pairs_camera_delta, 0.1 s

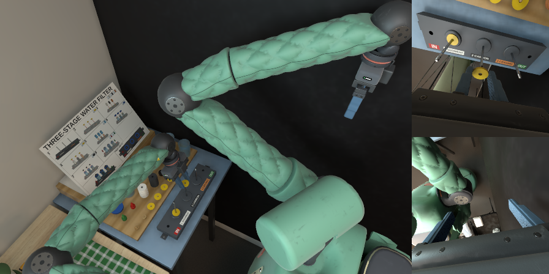R 387 -98 770, 2 64 77, 51 -66 54, 110. L -87 180 1196, 32 72 61, 46 -68 56, 31. Base. Camera 2059, -2 -64 -77

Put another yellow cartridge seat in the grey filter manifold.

R: position x=+0 y=+0 z=+0 rotation rx=+0.1 ry=+0.0 rz=+0.0 | L: position x=+0 y=+5 z=+6 rotation rx=+0.1 ry=+0.0 rz=+0.0 grip=-3 | base forward=+0 left=+0 turn_left=+0.0
